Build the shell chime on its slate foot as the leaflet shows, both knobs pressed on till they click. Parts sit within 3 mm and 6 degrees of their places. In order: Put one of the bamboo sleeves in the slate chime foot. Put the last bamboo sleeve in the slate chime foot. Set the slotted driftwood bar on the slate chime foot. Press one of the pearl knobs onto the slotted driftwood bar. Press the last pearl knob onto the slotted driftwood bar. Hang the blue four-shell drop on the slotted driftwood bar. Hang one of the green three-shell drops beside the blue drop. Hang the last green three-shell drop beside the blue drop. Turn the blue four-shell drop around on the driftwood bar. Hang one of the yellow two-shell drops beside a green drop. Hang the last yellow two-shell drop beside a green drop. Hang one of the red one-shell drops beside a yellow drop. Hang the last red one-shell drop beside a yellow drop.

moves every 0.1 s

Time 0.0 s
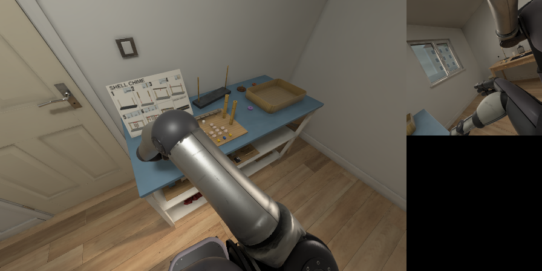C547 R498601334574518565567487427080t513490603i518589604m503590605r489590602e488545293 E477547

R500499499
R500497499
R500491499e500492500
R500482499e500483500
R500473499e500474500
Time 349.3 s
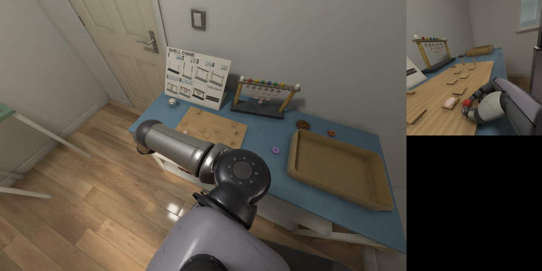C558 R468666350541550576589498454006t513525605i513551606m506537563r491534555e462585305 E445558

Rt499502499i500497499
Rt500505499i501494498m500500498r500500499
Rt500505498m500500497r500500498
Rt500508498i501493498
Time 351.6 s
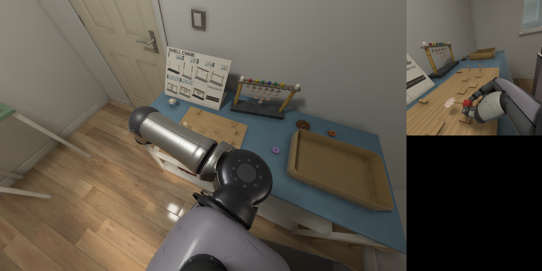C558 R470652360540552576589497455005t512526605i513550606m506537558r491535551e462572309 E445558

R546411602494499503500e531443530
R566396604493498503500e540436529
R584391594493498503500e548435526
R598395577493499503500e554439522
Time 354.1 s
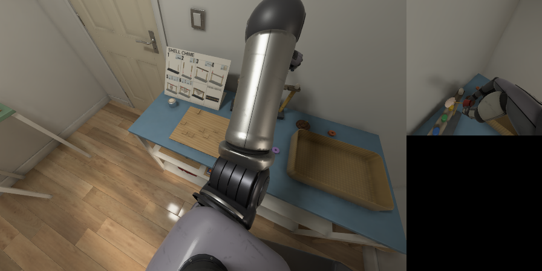C558 R598588392518589541595495469005t512526605i513550606m506537558r491535551e530523319 E445558

R559534456486493505500e540507494
R535524470491495503500t502507498
R516513483495497501500
R505504493
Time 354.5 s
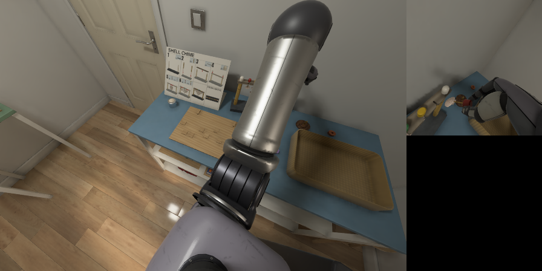C558 R610596382513594532597495476005t513526605i513550606m506537558r491535551e540525317 E445558

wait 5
R498498499
hold
R498499499
hold
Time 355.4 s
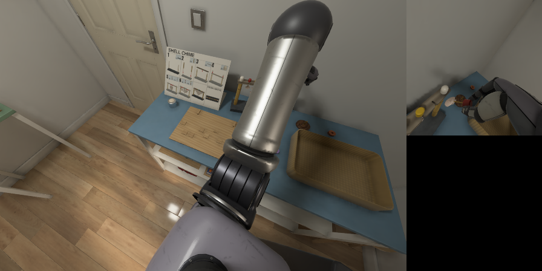C558 R610596382513594532597495476005t514526605i513550606m506537558r491535551e541525317 E445558

hold
R498511499e495508508
R498523499e494514514
R499533499e495519517
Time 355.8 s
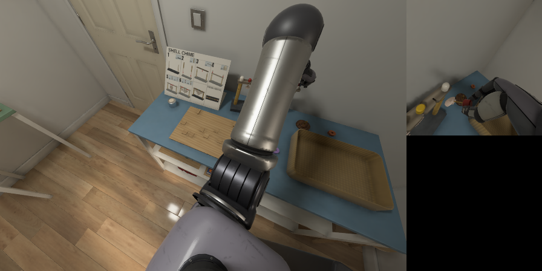C558 R610600382513594532597495476005t514526605i513550606m506537558r491535551e539526319 E445558

R499534500
R499525499
hold
hold
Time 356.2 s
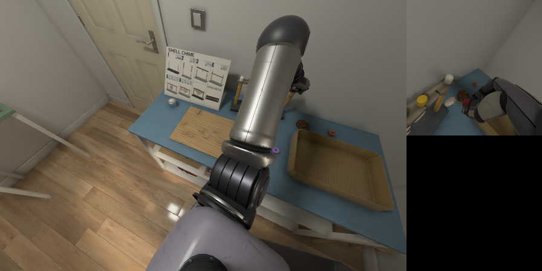C558 R610608382513594532597495476005t514526605i513550606m506537558r491535551e538531323 E445558

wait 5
R499499499
hold
hold
R501504505497501501500
R503509512494501502500
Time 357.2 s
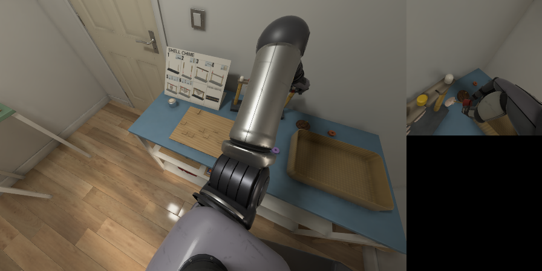C558 R610609382513594532597495475005t514526605i513550606m506537558r491535551e539532323 E445558

R504513517494501502500
R505513520
R504509518
R503504517500499500500t499507498
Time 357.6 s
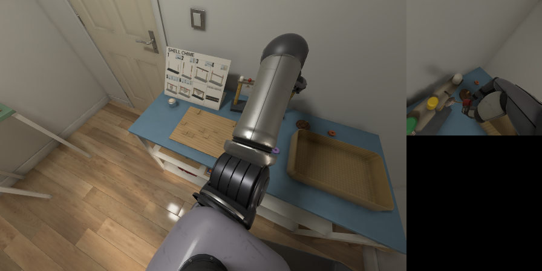C558 R612613388511596526597496475005t514526605i513550606m506537558r491535551e544540325 E445558

R502500515
R502499515
R503499514
R503499514500499499500
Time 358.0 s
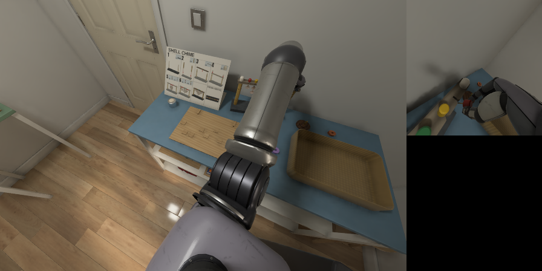C558 R613613394511596526597496476005t512526605i513550606m506537558r491535551e547546327 E445558

R502499513
R502499513501498499500
R502499512t502507498
R502499511501498500500
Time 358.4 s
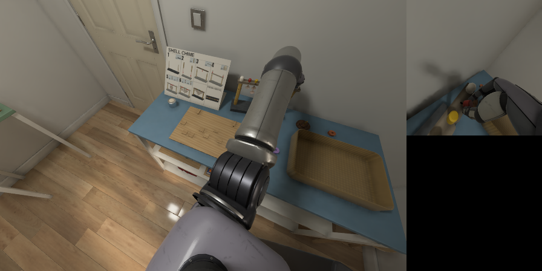C558 R614613398511596527597495477005t512526605i513550606m506537558r491535551e549552328 E445558

R501501508
R501502505500499500500
hold
hold
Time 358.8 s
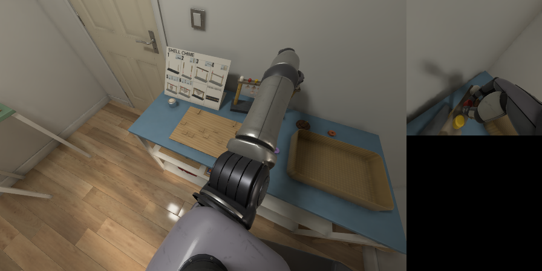C558 R615614401511596527597495478005t513526605i513550606m506537558r491535551e551557328 E445558

hold
hold
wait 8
Rt501503499i501497499
Rt501500500i500499500
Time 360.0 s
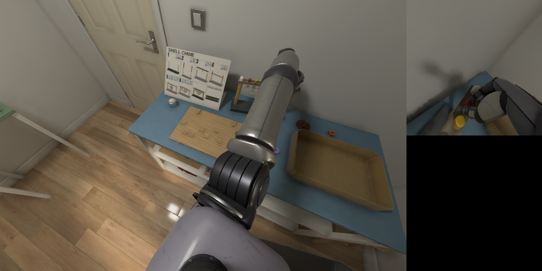C558 R615614401511596527597495478005t513526605i513550606m506537558r491535551e551557328 E445558

Rt500499500i500502500
R499500498t500497500i500503500
Rt500496500i500504500
Rt499495500i499506500m500500501r500500501
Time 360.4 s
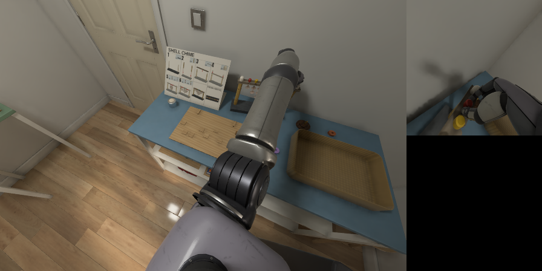C558 R615614401511596527597495478009t513523605i513553606m506537558r491535551e551557328 E445558

Rt499499500i499504500m500500502r500499503
Ri500502499r500499504
Rt500501500m500500502
hold
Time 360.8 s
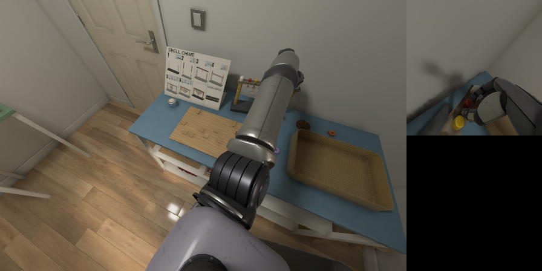C558 R615614401511596527597495478012t512522605i513557605m506537560r491534554e551557328 E445558

R498495498m500500502r500500501
R498487497
R496482493502500499500
R495483485505500499500m500499501
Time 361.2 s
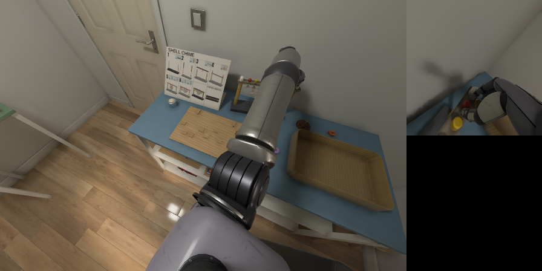C558 R615612400511596527598495478012t512522605i513557605m506537562r491534555e550553328 E445558

R493487475509500498500
R493493464514500497500e470449492
R492497458518500496500
R491500454519501496500
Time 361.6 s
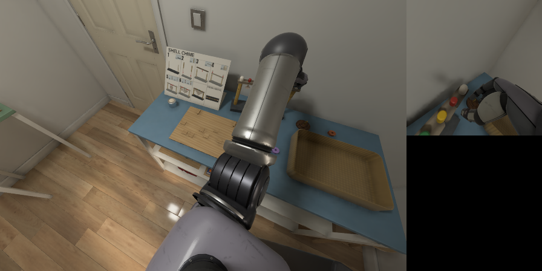C558 R613609392514590541597494478012t513522605i513557605m506536562r491534555e541537325 E445558

R490501454520501497500
R490502455520500497500
R492502463516500498500
R495500476510500498500e466521513
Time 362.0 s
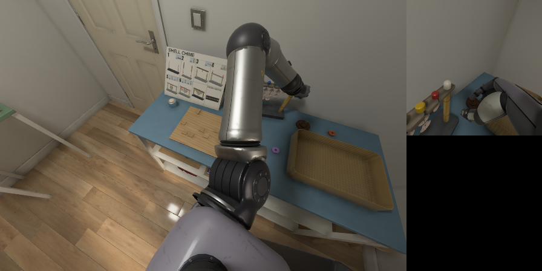C558 R610609378518578559597496477012t513522605i513557605m506536562r491534555e522537330 E445558

Re485512506
hold
hold
hold
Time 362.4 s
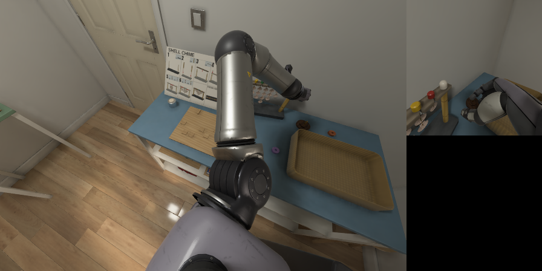C558 R610609375519576562597496477012t513522605i513557605m506536562r491534555e518540331 E445558

hold
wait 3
R499492481496494500500t500499500i500501500
R500483467492488499500
R503471474490483499500
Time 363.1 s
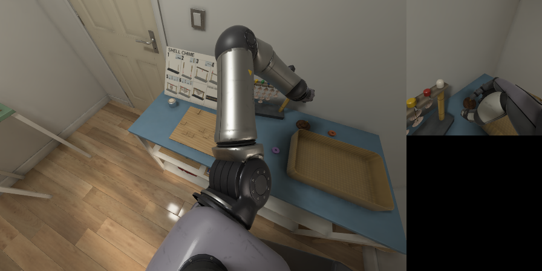C558 R610606369514579560599494485013t512521605i513558605m506536562r491534555e518537330 E445558

R508465494489481499500e527461475
R511468519489481500500e540464472
R513475534490483499500e539480481
R513483544490484498500e528506500
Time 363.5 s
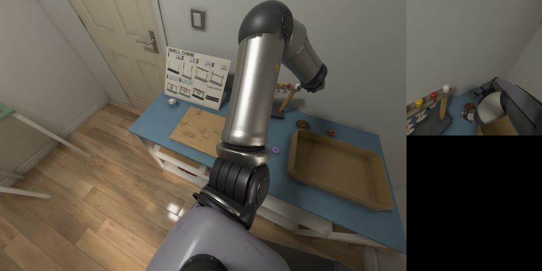C558 R613597376502586552600493506013t512521605i513558605m506536562r491534555e528526322 E445558

R511490552490483497500e517530518
R508501556488482498500e518544524
R505515556487481498500
R503527548488482499500
